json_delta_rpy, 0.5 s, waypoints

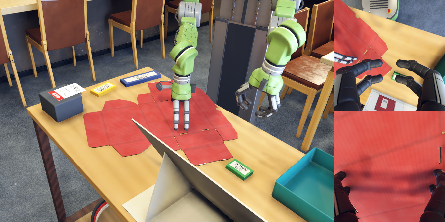R 470 -15 0, 0 -1 -100, -83 -56 0, 126, tips 18 -95 131, 18 97 132, -18 96 132, -18 -97 132. L 494 257 139, 0 -18 -98, 0 98 -18, 26, tips 18 21 131, 18 -21 131, -18 -21 131, -18 21 131. Base. Camera 1336 441 672, -72 -42 -56, -53 85 4

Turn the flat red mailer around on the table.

{"right": {"position": {"x": -9.3, "y": 9.7, "z": -5.4}, "rotation": {"roll": 0.4, "pitch": 0.1, "yaw": -4.1}, "thumb": {"thumb_x": 0.0, "thumb_y": 3.8, "thumb_z": 2.8}, "index": {"index_x": 0.0, "index_y": -6.0, "index_z": 4.0}, "middle": {"middle_x": 0.0, "middle_y": -5.5, "middle_z": 3.5}, "ring": {"ring_x": 0.0, "ring_y": 4.9, "ring_z": 3.5}}, "left": {"position": {"x": 0.6, "y": 0.4, "z": -0.4}, "thumb": {"thumb_x": 0.0, "thumb_y": -0.1, "thumb_z": 0.1}, "index": {"index_x": 0.0, "index_y": -0.3, "index_z": 0.1}, "middle": {"middle_x": 0.0, "middle_y": -0.3, "middle_z": 0.1}, "ring": {"ring_x": 0.0, "ring_y": 0.3, "ring_z": 0.1}}}
